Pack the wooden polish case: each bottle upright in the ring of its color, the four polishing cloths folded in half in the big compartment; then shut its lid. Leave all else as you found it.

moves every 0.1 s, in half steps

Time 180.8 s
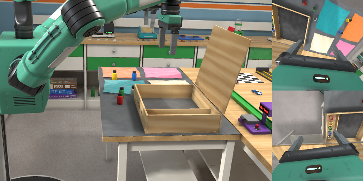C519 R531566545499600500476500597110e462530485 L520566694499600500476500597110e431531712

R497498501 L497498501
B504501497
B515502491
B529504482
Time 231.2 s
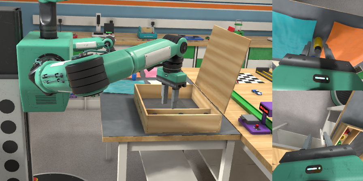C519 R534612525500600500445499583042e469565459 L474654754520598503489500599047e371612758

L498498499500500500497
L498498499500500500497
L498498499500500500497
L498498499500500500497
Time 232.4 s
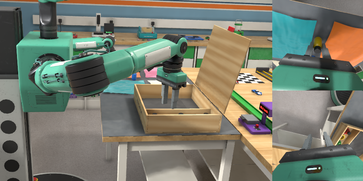C519 R534612525500600500445499583042e469565459 L474654754521598503489500599029e371612758

hold
L498498499500500500497
L498498499500500500497
L498498499500500500497
L498498499500500500497
L498498499500500500497
L498498499500500500497
L497496501500500500497
L497484501500500500497
L498468499500500500497
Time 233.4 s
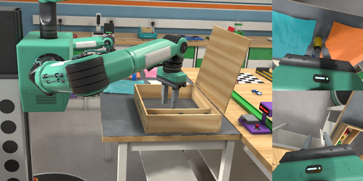C519 R534612525500600500445500583042e469565459 L474652754520598502489500599029e371612759

L501450498501500498497
L498436499501500498497e514498504
L498416499500500500497e521496508
L499404497500500500497e530486512
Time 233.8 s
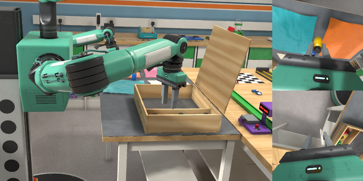C519 R534612525500600500445500583042e469565459 L474637754521598503489500599029e374611759

L503410488e534478514
L509422475e538474515
L518450450
L528474425
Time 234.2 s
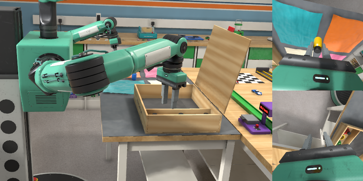C519 R534612525500600500445500583042e469565459 L477624747521598503489499599029e381606762

L533492410
R498498499 L536498405
L536498405
L536498405
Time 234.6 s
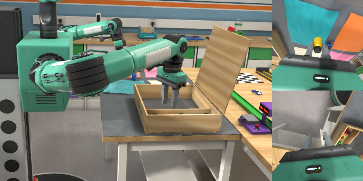C519 R534612525500600500445500583042e469565459 L485623727521598503489499599029e392596765

L536498405498502499497
L535498404498502499497
L535498404498500499497e587430493
L536498405498500499497e594428486
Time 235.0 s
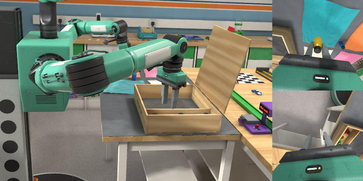C519 R534612526500600500445500583042e469565459 L493624707521598503489499599029e409583766

L538496406e598432479
L536498405e604438471
L536498405e602440465
L536498405498500499497e602444458
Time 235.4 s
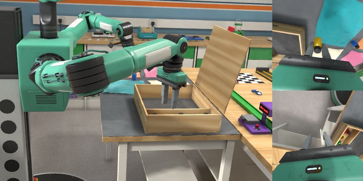C519 R534612525500600500445500583042e469565459 L501624687521598503489500599029e430569760

L536498405498500499497e600446450
L536496405500500500497
L535496406500500500497
L535498406498500499497
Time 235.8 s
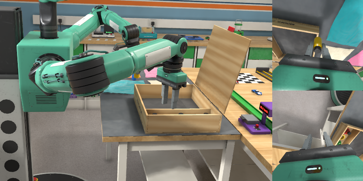C519 R534612525500600500445499583042e469565459 L509623667520598503489499599029e451558748

L537498408498502499497e587470430
L537498408e582470422
L537498408
L535498406498500499497
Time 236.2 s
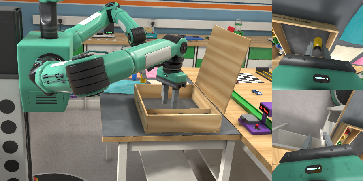C519 R534613525500600500445499583042e469565459 L517623647520598502490500599029e468552732

L535498406
L535498406e563488412
L535498406499500497497
L535498406
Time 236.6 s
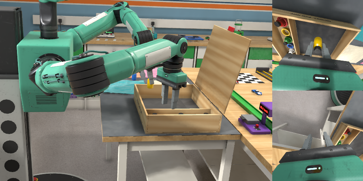C519 R534612525500600500445499583042e469565459 L525623626521598502490500599029e482550714

L537498408500500500497
L536498409e544504407
L536498409498500499497e537504408
L535498406e534508408
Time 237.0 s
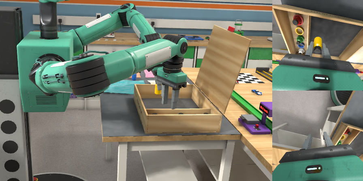C519 R534613525500600500445499583042e469565459 L533624606520598502489500599029e491550694

L535498406e531514406
L536498409e526516406
L533508417
L528518430
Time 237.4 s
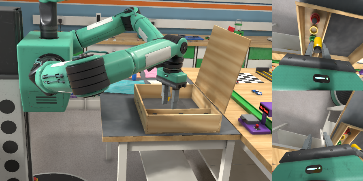C519 R534612525500600501445499583042e469565459 L540625587520598502489500599029e496553675

L517534454
L508544479
R498498503500498500500 L502544494498500499497
L500534500498500499497
